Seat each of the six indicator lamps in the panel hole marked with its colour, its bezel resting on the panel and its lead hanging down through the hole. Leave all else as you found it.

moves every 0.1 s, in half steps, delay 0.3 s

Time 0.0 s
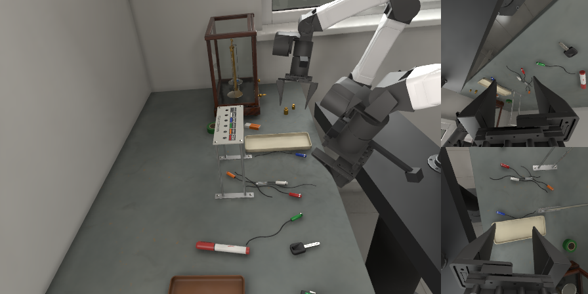C536 R543623468480590461405493531075 L562630390487591539434521428075

hold
R500500500501498502500 L500500500498502501500
R500500500502494504494 L500500500497506503494
R498500501505488506500 L499502498494514505500
R499498503509480511495 L497504497491524509494
R496494506514472516500 L494508496487532510500
R493490510514468518495 L492512497484536514495
R490486513515466519500 L490516498484538514500
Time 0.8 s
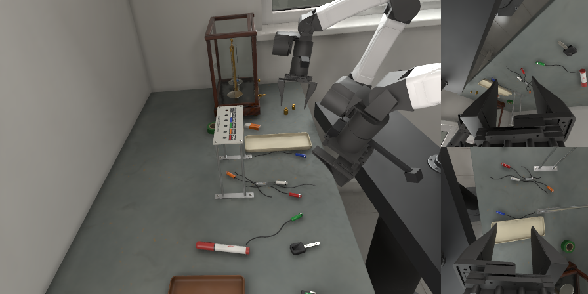C536 R543623468480590462404490527069 L562630390486591538430519431069

R489484514515466519494 L487518499483538512494
R487480515517464519500 L485522500483540512500
R486478517517466519495 L482524499483540512495
R486478522519466518500 L480524500483540512500
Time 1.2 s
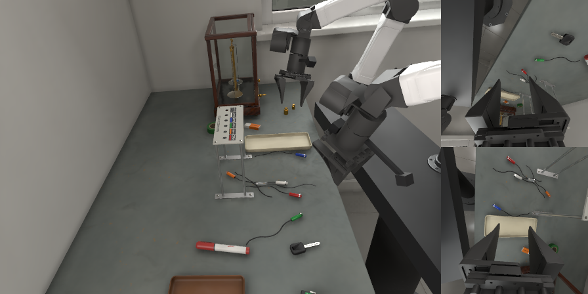C536 R541621469477591466403478507059 L560632390487594533416507447058

R484476523519464518495 L477524502483540510495
R482472523518464516500 L475524503484540509500
R480470524518466516495 L475524503484540509494
R481468526518466516500 L475524503484542509500
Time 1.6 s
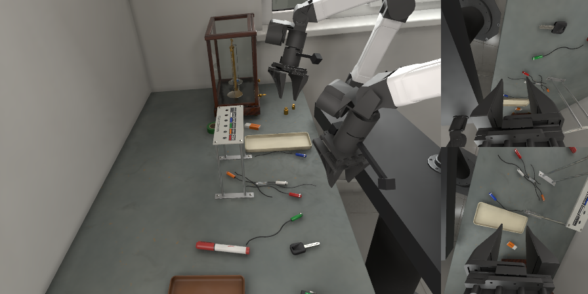C536 R539617472473592470407467482048 L557636390487596526405495470047

R482468528520466515494 L475524503484542507495
R480468529520464515500 L472522502484540507500
R480468529520466515495 L472520502485540507495
R480468529520466515500 L472520502485542507500
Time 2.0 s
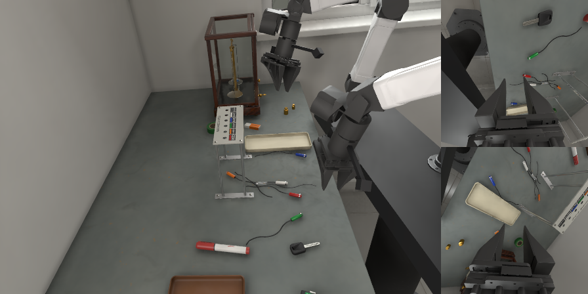C536 R535611477469592474418461458038 L552641390487597519401488497036

R482468528521466513500 L472522502485542505500
R482470528521464513500 L472522502485542505500
R483470530521466513500 L474520505485542505500
R482470528524466514500 L475520503484542503500
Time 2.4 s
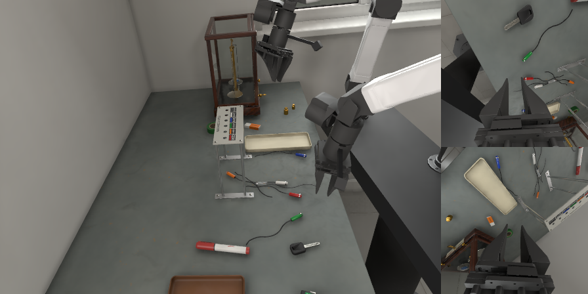C536 R531605482465591479434460436027 L547645390487598512404485525026

R481472526524466514500 L477520502484542503500
R482474523523466512500 L479522503484542503500
R483476521523466512500 L479522503486542502500
R487478519525466511500 L481522502485542500500
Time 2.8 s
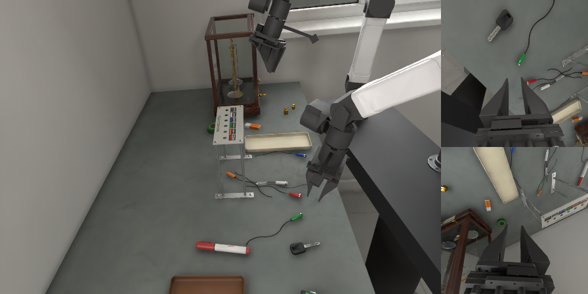C536 R528599487461591483454466418027 L543649391487599505415486551026

R488480516525466511500 L484522503485542500500
R491484515524468509500 L486522502485540500500
R492488512523468507500 L487524499485538500500
R495492509520472506500 L490524498487534499500
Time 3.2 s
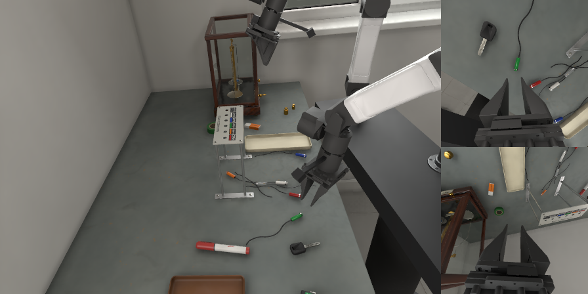C536 R524594491457590488476476406027 L539653391487599499433492573026

R498496505518478505500 L496522500488530499500
R499498503513484505500 L498516501493522499500
R499500503509490505500 L498510501495514498500
R499500503505494502500 L501506502496508500500
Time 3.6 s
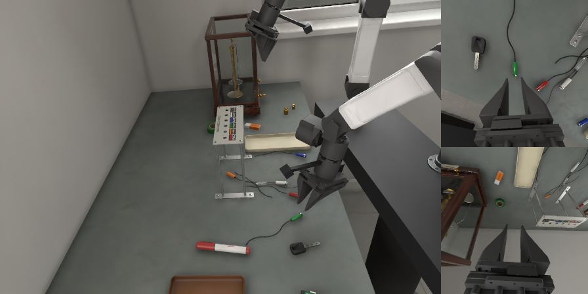C536 R523592493454589492497490401027 L537657391486599493453500588026

hold
L500502500
hold
L500502500500500500497
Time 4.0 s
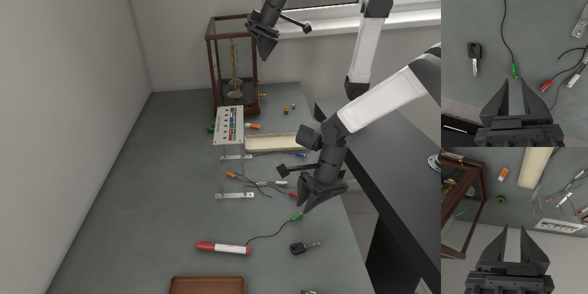C536 R523592494453588494505496400027 L536659391486599490463504593026

L500506500500498500497
L501514502501496502500
L501522502501492502500
L502528504501492502497
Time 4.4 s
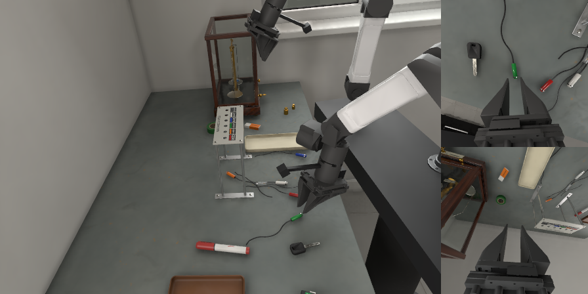C536 R523592494453588494506496400027 L537660391486598490463504593023

L501528502
L500524500
L500516500
hold
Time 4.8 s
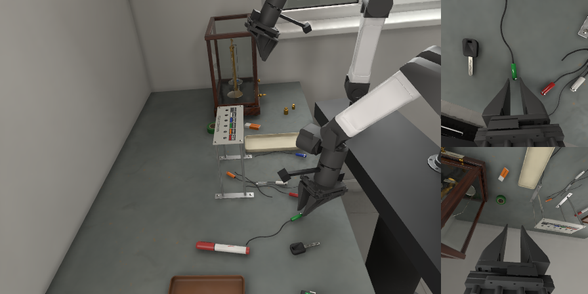C536 R523592494453588494506496400027 L537664392485598490459503591020

hold
L498504501500498500495
hold
L499504503500500500495
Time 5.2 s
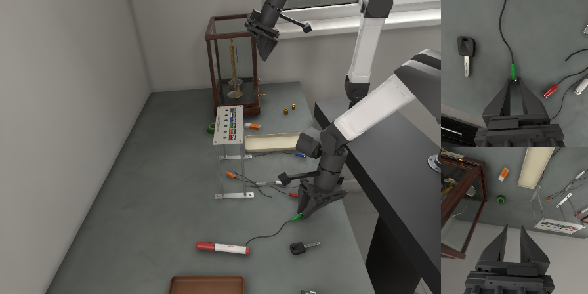C536 R523592494453588494506496400027 L537666392485598490459503591020

hold
L500504504503500501497
hold
L499504503502500499497
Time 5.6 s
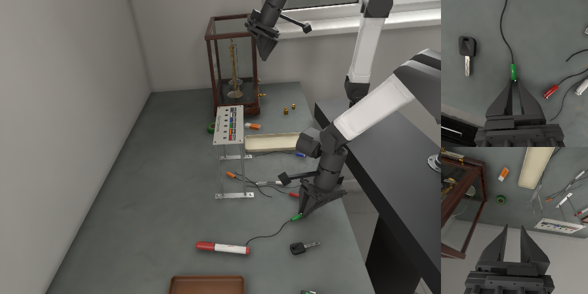C536 R523592494453588494506496400027 L537666391485598489458504591012

L500504504502500499497
L500504504502500499497
L500504504502500499497
L500504504502502499497
L500504504502500499497
L502504504502500499497
L500504504504500498505
hold
L502504504
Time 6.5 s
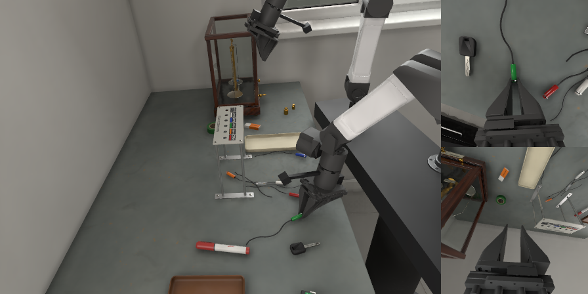C536 R523592494453588494506496400027 L537666391485598488458505591012

hold
L502502504
L503494507505498502500
L504484509508492503500
L506470513514484507500
L508460514517478510500
L507448515519472513500
L505442515522468514500
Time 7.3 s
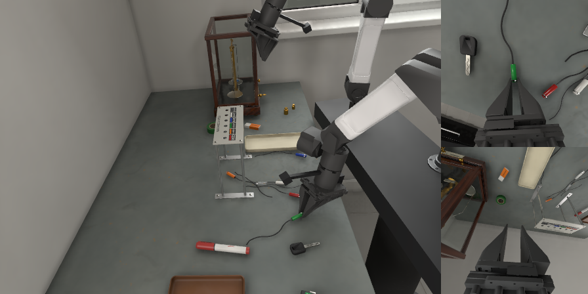C536 R523592494453588494506496400027 L537665392484598490456502590012

L503436516524466515500
L502432519526468515500
L500426520525468513500
L499420518525468513500
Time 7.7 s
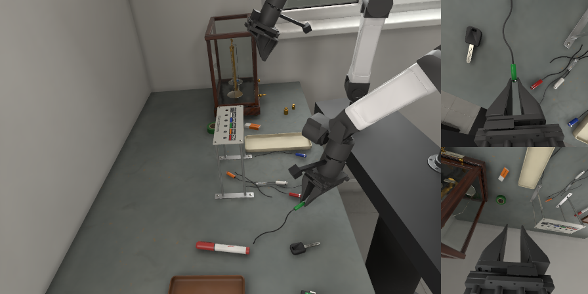C536 R523592494453588494506496400027 L538656395477597499442487580012

L497416519525468513500
L498416521527468512500
L495414522528468509500
L492412521530470508500
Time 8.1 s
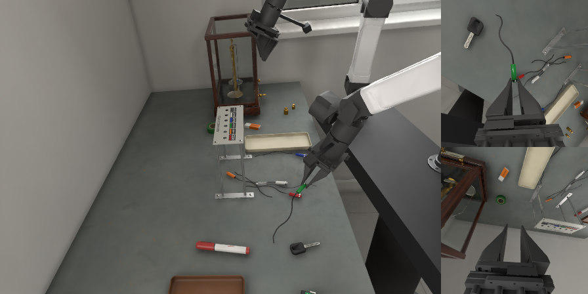C536 R523592494453588494506496400027 L538642398468594510429469563012

L490410522530470508500
L488410523530470508500
L485410526530472508500
L484412527531472506500
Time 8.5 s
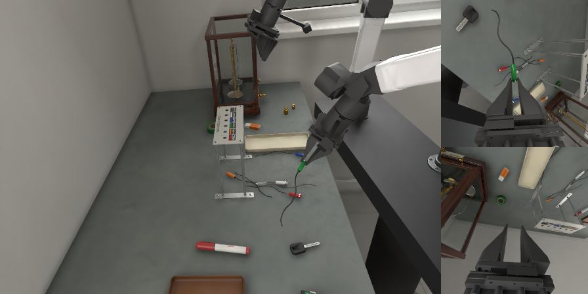C536 R523592494453588494506496400027 L537626403459589520420455540012

L480416529531472506500
L479416531534472507500
L475418531533474505500
L471418533535476504500
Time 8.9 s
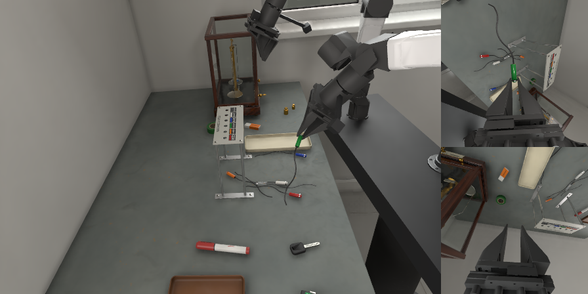C536 R523592494453588494506496400027 L535610407451582529418445515012

L469424534535476504500
L466428533537476503500
L465432533536478502500
L463438534536480502500
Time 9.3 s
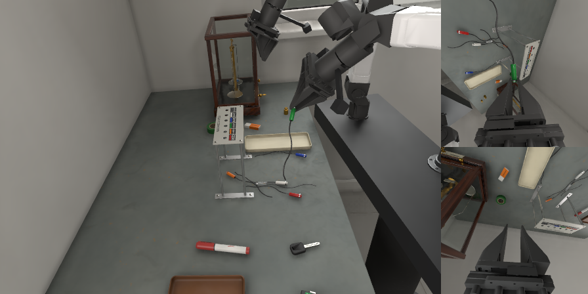C536 R523592494453588494506496400027 L530594414442573537419442488012

L458444534538480501500
L454448534539480500500
L452452535539482500500
R500500500 L448458534540482502500
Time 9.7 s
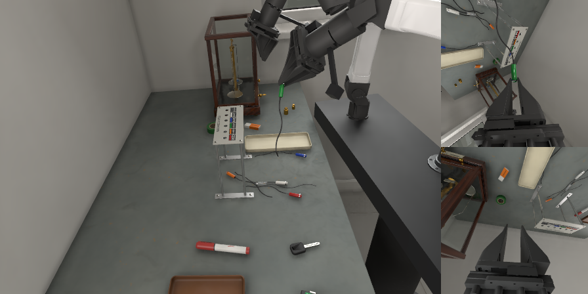C536 R523592494453588494506496400027 L524581420435562544424447463011

L441466535540484502500
L435474536541484499500
L430482536541486499500
L432490535539488500500
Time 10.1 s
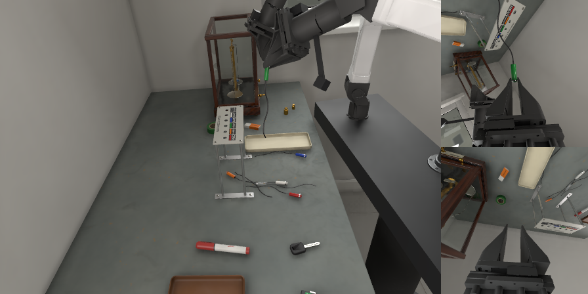C536 R523592494453588494506496400027 L515572426430550550430459442011

L436498529535490500500
L443502524530492499500
L452506515524494500500
L459508512522496501500
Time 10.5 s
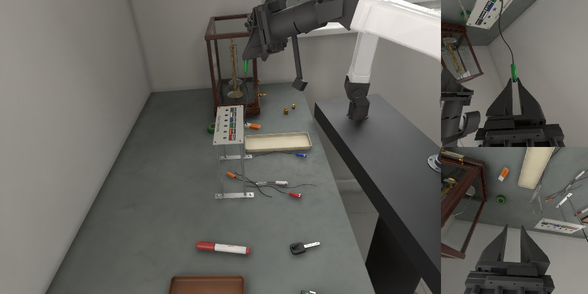C536 R523592494453588494506496400027 L503569433425537554436477427011

L468508508516498502500
L478506505511498500500
hold
hold
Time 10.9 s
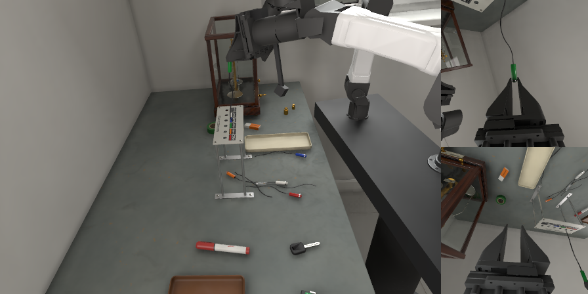C536 R523592494453588494506496400027 L493570436422528557439490421011

hold
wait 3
L493502499
L487504495
L486510493500500500500
